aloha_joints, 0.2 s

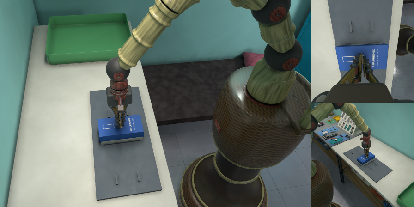R joints 4 32 22 92 0 34 87, 626 -42 88, 0 0 -100, -100 3 0, 2. Torso joints 247. Camera 710 718 1003, -20 -66 -72, -97 22 6
[0.074, 0.559, 0.382, 1.602, 0.006, 0.592, 1.519, 0.01, 0.247]

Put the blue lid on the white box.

[0.073, 0.567, 0.386, 1.599, 0.006, 0.583, 1.519, 0.00, 0.247]
